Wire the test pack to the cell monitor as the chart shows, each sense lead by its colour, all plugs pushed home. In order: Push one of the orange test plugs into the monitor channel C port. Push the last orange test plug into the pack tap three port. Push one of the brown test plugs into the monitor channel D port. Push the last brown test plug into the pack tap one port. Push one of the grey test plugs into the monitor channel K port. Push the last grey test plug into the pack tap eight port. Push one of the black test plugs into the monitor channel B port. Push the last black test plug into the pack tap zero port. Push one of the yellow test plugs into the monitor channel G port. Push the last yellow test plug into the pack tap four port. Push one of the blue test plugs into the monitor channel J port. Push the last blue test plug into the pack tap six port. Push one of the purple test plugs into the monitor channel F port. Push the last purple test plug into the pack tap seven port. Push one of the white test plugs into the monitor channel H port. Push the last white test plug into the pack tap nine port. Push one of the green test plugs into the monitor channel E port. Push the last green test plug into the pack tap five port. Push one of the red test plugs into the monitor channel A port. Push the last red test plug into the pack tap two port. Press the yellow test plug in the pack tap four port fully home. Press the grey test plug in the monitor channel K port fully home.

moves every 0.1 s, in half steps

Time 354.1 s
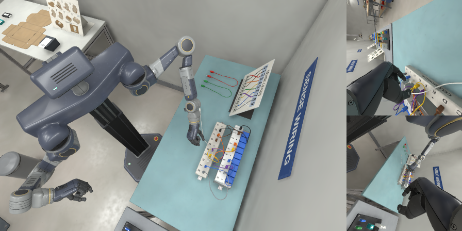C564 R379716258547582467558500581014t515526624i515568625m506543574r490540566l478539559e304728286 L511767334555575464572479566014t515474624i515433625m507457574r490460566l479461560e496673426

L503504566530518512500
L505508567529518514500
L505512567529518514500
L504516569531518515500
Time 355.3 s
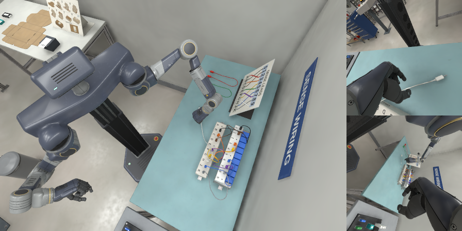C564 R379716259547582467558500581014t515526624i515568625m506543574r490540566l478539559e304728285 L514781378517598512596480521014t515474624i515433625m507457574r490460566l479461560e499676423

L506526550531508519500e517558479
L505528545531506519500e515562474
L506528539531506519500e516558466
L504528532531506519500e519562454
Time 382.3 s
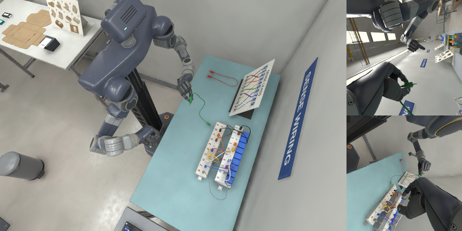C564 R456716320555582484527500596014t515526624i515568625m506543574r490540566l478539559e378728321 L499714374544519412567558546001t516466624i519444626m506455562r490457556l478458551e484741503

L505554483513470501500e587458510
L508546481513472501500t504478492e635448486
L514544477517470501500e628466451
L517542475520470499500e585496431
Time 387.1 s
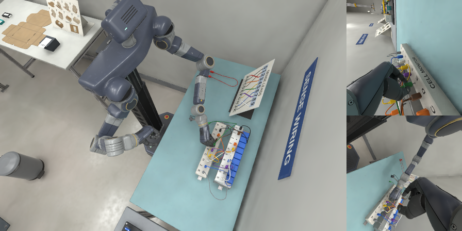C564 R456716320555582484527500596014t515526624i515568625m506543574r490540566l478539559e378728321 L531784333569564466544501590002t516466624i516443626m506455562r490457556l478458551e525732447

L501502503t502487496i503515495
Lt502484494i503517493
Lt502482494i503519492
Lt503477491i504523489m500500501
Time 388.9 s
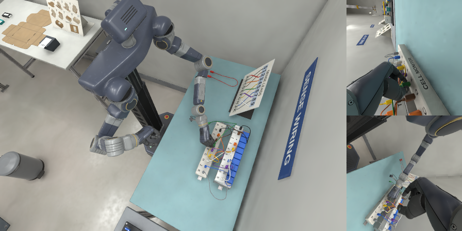C564 R457716320555582484527500596014t515526624i515568625m506543574r490540566l478539559e378728321 L531788334568563464545502589001t512463623i515440627m506455563r490457556l478458551e522735449

Lt500502499i500497499
Lt500503499i499497499
Lt501506500i499496499m500500503r500500503l500501501
Lt502506502i500498500m500501506r500502506l501502505
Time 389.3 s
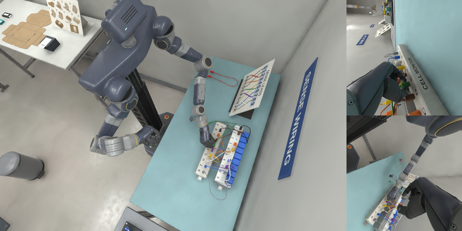C564 R457716320555582484527500596014t515526624i515568625m506543574r490540566l478539559e378728321 L531789334568564464545502589007t512467622i515436626m506455564r490457557l478459551e522735449

R500498504500500504500 L496488505t502503502m500501504r500504505l500501504
R505494504503500510500 L492470510t502501501i500501500m500501506r500502505l501502504
R518494509506502518500 L485448520m500501505r500499503l501502503
R537500520508502527500 L482428534m500500505r500499503l501501503
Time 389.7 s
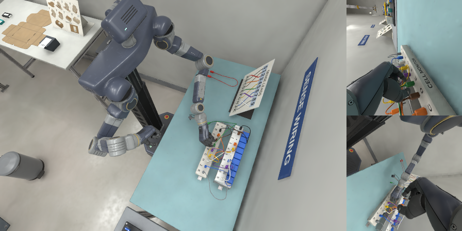C564 R458715320549586486528500596014t515526624i515568625m506543574r490540566l478539559e379724316 L529782336568563464545502589009t515470624i515435626m507457571r490459563l479461557e525733451

R560508529510502534500 L484418545505492498500r500500502
R578518536512502535500e572440419 L488422556517482496500e533458503
R587526542510502532500 L495428565523478496500r500501501l500500501e533452494
R590532543509502530500 L501434572525478497500
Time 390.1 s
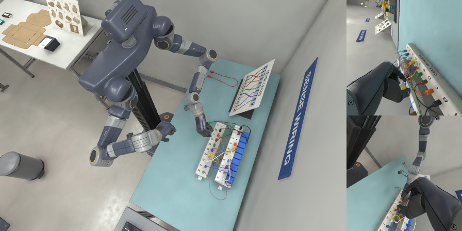C564 R473720327524597493529499596014t515526624i515568625m506543574r490540566l478539559e393711299 L527766347573565477536493593009t515470624i515436626m507456574r490460566l479461559e531724454

R592534544508502527500 L509440579526480500500
R591536546509502525500 L513444585526484504500
R591536546507502525500e618482481 L517450589523488507500
R591536546507500525500e620484493 L521454591520492508500
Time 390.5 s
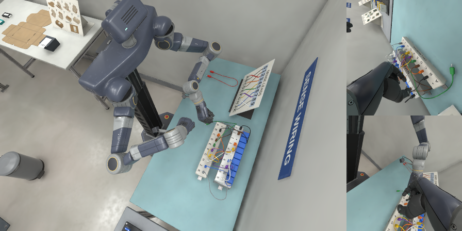C564 R490727335505600499530499595014t515526624i515568625m506543574r490540566l478539559e419706291 L529755363573568496526478594009t515470624i515436626m507456574r490460566l479462559e536716459

R591536546509500525500e619490505 L522458593520494510500
R592538544509502525500e620494519 L524460594519498512500
R590540543508502527500e620492530 L527462593516500513500
R588540543509502530500 L527464593512502513500
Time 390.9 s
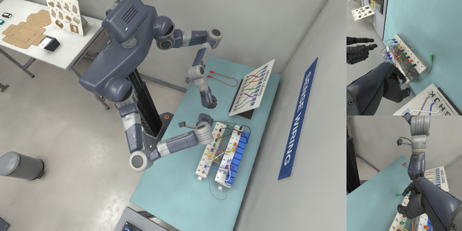C564 R510735344485599506531499595014t515526624i515568625m506543574r490540566l478539559e445703294 L534747383568573507526467591009t515470624i515436626m507456574r490460566l479462559e537707476

R579534539510502532500 L526466595509504515500
R567530532510502534500 L528468596507504516500e460470598
R546522521509502530500 L528468596505506515500
R523512512508502523500 L528470596502508516500
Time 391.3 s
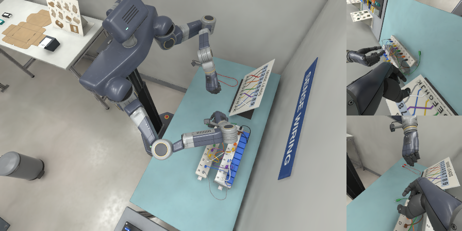C564 R527743352458590514533500595014t515526624i515568625m506543574r490540566l478539559e467703306 L541739406559580509534465587009t515470624i515436626m507456574r490460566l479462559e528701498

R507504503505500513500 L528470596498510514500
R498500499502500505500 L528470596495512513500
L530472596490512513500
L530472596487514512500
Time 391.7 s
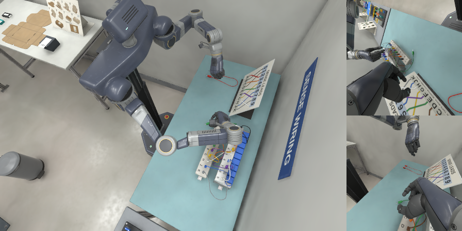C564 R528743353452586517533500594014t515526624i515568625m506543574r490540566l478539559e470703309 L548733427551586501545473585009t515470624i515436626m507456574r490460566l479462559e511703516

R498500499 L530474596483514510500e428522538
L530476595477514508500e435526527
L526480589471514503500e443534513
L520484577469512496500e451540504
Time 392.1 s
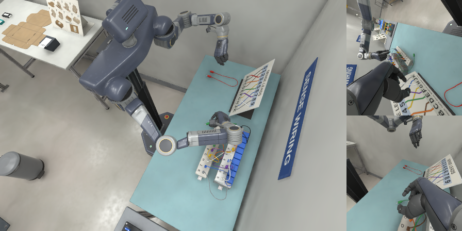C564 R528743353452586517533500594014t515526624i515568625m506543574r490540566l478539559e470703309 L554728447545587480556491582009t515470624i515436626m507456574r490460566l479462559e496710522

L516486561474508494500e468530500
L511488546484504496500e485512500
L508492529
L502496512500500500500
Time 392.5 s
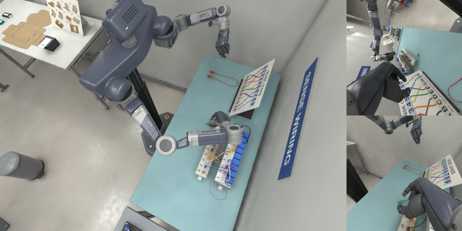C564 R528743353452586517533500594014t515526624i515568625m506543574r490540566l478539559e470703309 L557726457546582466559500581009t515470624i515436626m507456574r490460566l479462559e490714522

hold
L496498498
hold
hold
hold
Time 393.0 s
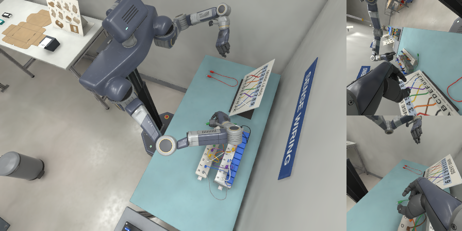C564 R528743353452586517533500594014t515526624i515568625m506543574r490540566l478539559e470703309 L558725458546582466559500581009t515470624i515436626m507456574r490460566l479462559e490714522

R495500496 L494498498
hold
R495500496
hold
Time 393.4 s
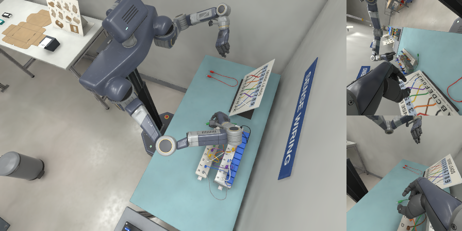C564 R528743352452586517533500594014t515526624i515568625m506543574r490540566l478539559e470703309 L557725458546582467559500581009t515470624i515436626m507456574r490460566l479462559e490714522

hold
hold
B500498503
B500493512
B499486525
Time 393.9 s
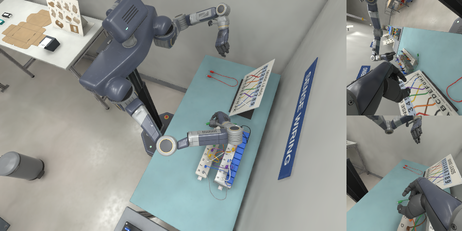C564 R528743353452586516532500595014t515526624i515568625m506543574r490540566l478539559e471703308 L557726459546582467558500582009t515470624i515436626m507456574r490460566l479462559e488714522

B499479537
B499473547
B500468557
L497498497 B500464565
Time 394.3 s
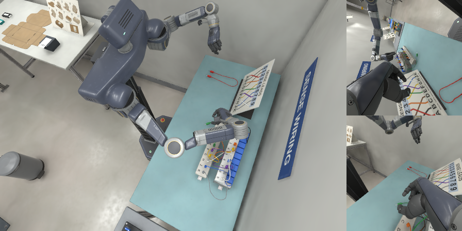C564 R531743357451586509518500598014t515526624i515568625m506543574r490540566l478539559e481703305 L544725466551582474546500589009t515470624i515436626m507456574r490460566l479462559e468714520

B500461570
B500459574
B501457576
B500457576
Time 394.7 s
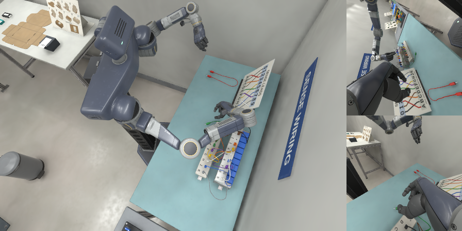C564 R535743366450586498496500600014t515526624i515568625m506543574r490540566l478539559e498703304 L524725475555582486525500597009t515470624i515436626m507456574r490460566l479462559e438714510

B500459573
B500462569
B500465562
B500470554
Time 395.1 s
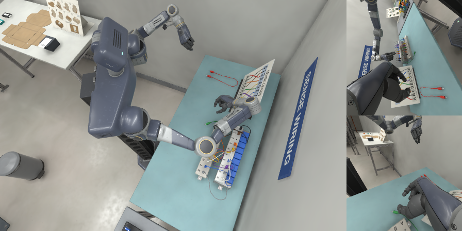C564 R537743373451586489477500597014t515526624i515568625m506543574r490540566l478539559e514703306 L505725477557582497506500600009t515470624i515436626m507456574r490460566l479462559e411714494

B500476545
L498500499 B499482534
B499488521
B500495509
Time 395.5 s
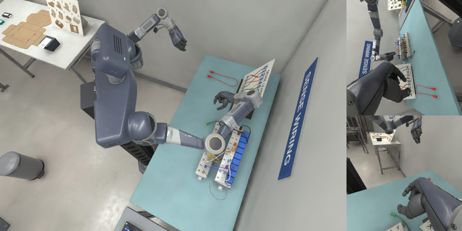C564 R537743378453586482465500594014t515526624i515568625m506543574r490540566l478539559e521703308 L493725478557582504493500600009t515470624i515436626m507456574r490460566l479462559e399714485

hold
hold
hold
hold
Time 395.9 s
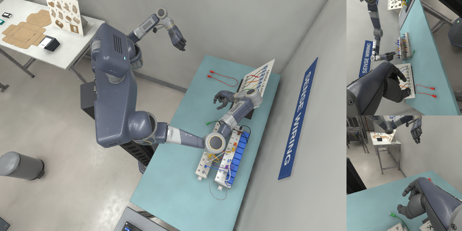C564 R537743379453586482464500593014t515526624i515568625m506543574r490540566l478539559e522703308 L493726479557582504493500600009t515470624i515436626m507456574r490460566l479462559e399714485

hold
R498480495
R499470497
R502498501
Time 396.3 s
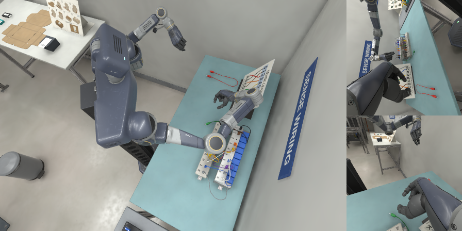C564 R537740379453586482465500594014t515526624i515568625m506543574r490540566l478539559e522702308 L493725478557582504493500600009t515470624i515436626m507456574r490460566l479462559e399714485

R504540502
R504570500
R503584499e491530516
R501592498e492530520
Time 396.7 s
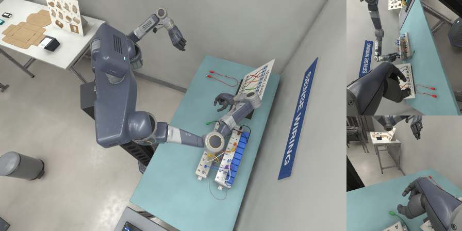C564 R539753379453586482465500594014t515526624i515568625m506543574r490540566l478539559e521707311 L493726478557582504493500600009t515470624i515436626m507456574r490460566l479462559e399714485

R499592497e487532521
R495590496501500498500e488534523
R493590495e488532525
R492592494
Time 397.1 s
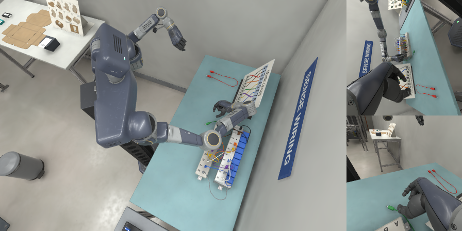C564 R538774379453586482464500593014t515526624i515568625m506543574r490540566l478539559e518714316 L492725478557582504493500600009t515470624i515436626m507456574r490460566l479462559e399714485

R490588494
R489570495
R492548494
R493524495
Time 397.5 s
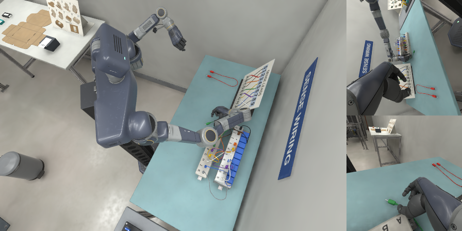C564 R536790378453586482464500593014t515526624i515568625m506543574r490540566l478539559e515720322 L493725478557582504493500600009t515470624i515436626m507456574r490460566l479462559e399714485

R497506497
hold
hold
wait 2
R498498499
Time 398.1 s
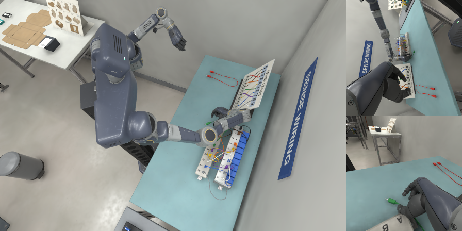C564 R536791378453587482464500593014t515526624i515568625m506543574r490540566l478539559e515721322 L493725478557582504493500600009t515470624i515436626m507456574r490460566l479462559e399714485

hold
hold
hold
R486500492t500501500
R475506488500502500500t500507499i500494499m500500499r500500499l501500499
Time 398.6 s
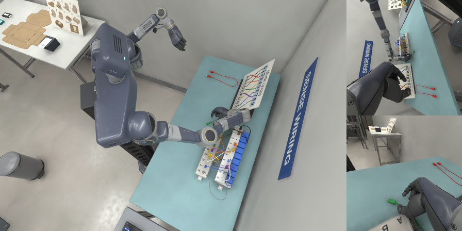C564 R536791378453587482464500593014t515526624i515568625m506543574r490540566l478539559e515721321 L493726478557582504493500600009t515470624i515436626m507456574r490460566l479462559e399714485

R468514483500504500500t500503500i500497500m500501500r499500500l501500500
R468520483500506500500t500505499i500496499m500501500e488516461
R477530488t501512497i501488497m500500498r500500498l500500498
R488536493t500501500i500499500m500499500r501500500l500500501
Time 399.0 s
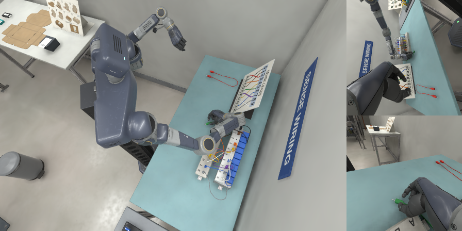C564 R530795375453587484468500595003t515534623i516561624m506544573r490540565l479539559e512725313 L492725478557582504493500600009t515470624i515436626m507456574r490460566l479462559e399714485

R494530498t501506498i501494498m500500499r500500499l500500499
R498516499t499492502i499506502m500500502r500500501l500500501
R499508497t499494502i499505502m500500501
Rt499493502i499506502r500500501
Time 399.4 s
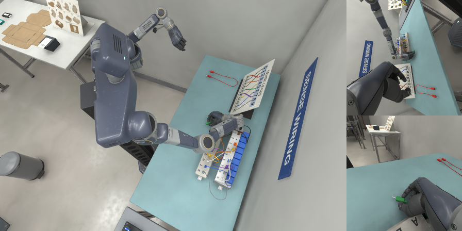C564 R529800376452586484467500595004t516533624i516561625m506543574r490540565l479539559e511726316 L493726478557582504493500600009t515470624i515436626m507456574r490460566l479462559e399714485

R498504495t498493501
Rt498501501i500499501
Rt498504500i500496500
Ri500495500
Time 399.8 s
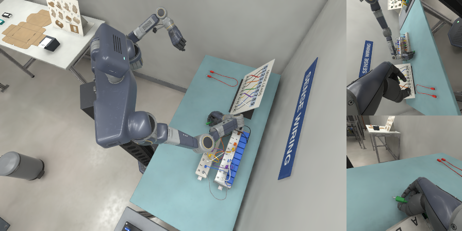C564 R529799376453587484468500595005t517532625i516561626m506543574r490540566l479539559e512726316 L492725478557582504493500600009t515470624i515436626m507456574r490460566l479462559e399714485

Rt498507500i500493500
Ri500494500
Rt499505498i501495498
Rt499514494i502487494m500500498r500500498l500500498
